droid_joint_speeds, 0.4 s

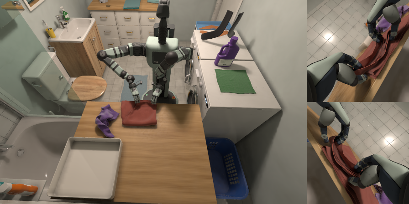R joints 103 64 41 135 -22 40 -101, 475 -142 857, 49 24 -84, 75 38 54, 26, tips 12 20 104, 18 58 105, 3 59 105, -11 57 102. L joints 121 -20 44 126 82 60 59, 466 -17 858, 53 -15 -84, -80 22 -55, 26, tips 13 -20 104, 18 -58 105, 4 -59 105, -11 -57 102. Torso joints 640. Base. Camera 1150 83 1821, -58 -8 -81, -14 99 0

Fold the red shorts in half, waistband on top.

[0.00, 0.00, 0.00, 0.00, 0.00, 0.00, 0.00, 0.88, 0.003, 0.038, -0.009, -0.003, -0.017, -0.003, 0.000, -0.010, -0.004, 0.000, -0.011, 0.000, 0.00, 0.00, 0.00, 0.00, 0.00, 0.00, 0.00, 0.71, 0.000, 0.000, 0.000, 0.000, 0.000, 0.000, 0.000, 0.000, 0.000, 0.000, 0.000, 0.000, 0.000, 0.000, 0.000, 0.000]
